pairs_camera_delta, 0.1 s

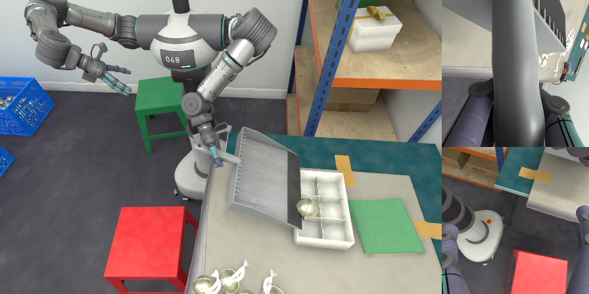R -249 -175 687, 78 29 55, 22 70 -68, 83, tips 0 -50 96, 8 49 97, -8 49 97. L -6 49 686, 34 94 5, 11 2 -99, 0, tips 0 -4 90, 8 8 92, -8 16 89. Camera 776, -7 -61 -79

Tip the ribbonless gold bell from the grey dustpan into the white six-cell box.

R: position x=+0 y=+0 z=+0 | L: position x=+12 y=-14 z=-22 rotation rx=+1.2 ry=-4.6 rz=+3.4 grip=+1 thumb thumb_x=+0 thumb_y=-13 thumb_z=-8 index index_x=+0 index_y=+23 index_z=-23 middle middle_x=+0 middle_y=+7 middle_z=-6
